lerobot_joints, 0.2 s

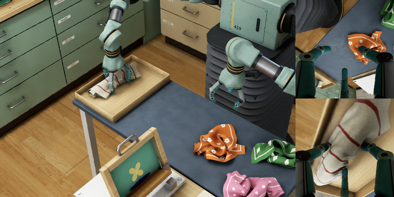R joints 94 54 -105 89 -116 94 96, 525 -370 23, 0 0 -100, 0 100 0, 91, tips 0 -54 146, 46 27 147, -46 27 146. L joints 85 39 -68 117 -127 126 114, 430 139 150, 0 -14 -99, 18 97 -14, 79, tips 0 48 147, 41 -24 147, -41 -24 146. Torso joints 301. Base. Camera 1555 852 1324, -53 -53 -66, -68 73 -5
{"right_j1.pos": 94.4, "right_j2.pos": 54.1, "right_j3.pos": -105.1, "right_j4.pos": 88.7, "right_j5.pos": -115.6, "right_j6.pos": 93.9, "right_j7.pos": 95.9, "right_grip.pos": 64, "right_thumb_x.pos": 0.0, "right_thumb_y.pos": -53.5, "right_thumb_z.pos": 146.2, "right_index_x.pos": 46.1, "right_index_y.pos": 26.6, "right_index_z.pos": 146.5, "right_middle_x.pos": -46.1, "right_middle_y.pos": 27.1, "right_middle_z.pos": 146.4, "left_j1.pos": 85.4, "left_j2.pos": 38.7, "left_j3.pos": -67.7, "left_j4.pos": 116.9, "left_j5.pos": -127.4, "left_j6.pos": 126.1, "left_j7.pos": 114.0, "left_grip.pos": 56, "left_thumb_x.pos": 0.0, "left_thumb_y.pos": 47.6, "left_thumb_z.pos": 146.8, "left_index_x.pos": 41.1, "left_index_y.pos": -23.9, "left_index_z.pos": 146.7, "left_middle_x.pos": -41.5, "left_middle_y.pos": -24.1, "left_middle_z.pos": 146.3, "t1.pos": 300.9, "forward.pos": 0.0, "left.pos": 0.0, "turn_left.pos": 0.0}

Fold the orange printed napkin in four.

{"right_j1.pos": 94.4, "right_j2.pos": 54.0, "right_j3.pos": -105.0, "right_j4.pos": 89.0, "right_j5.pos": -115.7, "right_j6.pos": 93.9, "right_j7.pos": 96.2, "right_grip.pos": 64, "right_thumb_x.pos": 0.0, "right_thumb_y.pos": -53.4, "right_thumb_z.pos": 146.2, "right_index_x.pos": 45.8, "right_index_y.pos": 26.3, "right_index_z.pos": 146.5, "right_middle_x.pos": -46.3, "right_middle_y.pos": 26.8, "right_middle_z.pos": 146.5, "left_j1.pos": 85.4, "left_j2.pos": 38.7, "left_j3.pos": -67.7, "left_j4.pos": 116.9, "left_j5.pos": -127.4, "left_j6.pos": 126.1, "left_j7.pos": 114.0, "left_grip.pos": 56, "left_thumb_x.pos": 0.0, "left_thumb_y.pos": 47.7, "left_thumb_z.pos": 146.8, "left_index_x.pos": 41.7, "left_index_y.pos": -24.4, "left_index_z.pos": 146.5, "left_middle_x.pos": -41.8, "left_middle_y.pos": -24.3, "left_middle_z.pos": 146.3, "t1.pos": 300.9, "forward.pos": 0.2, "left.pos": 0.0, "turn_left.pos": 0.0}
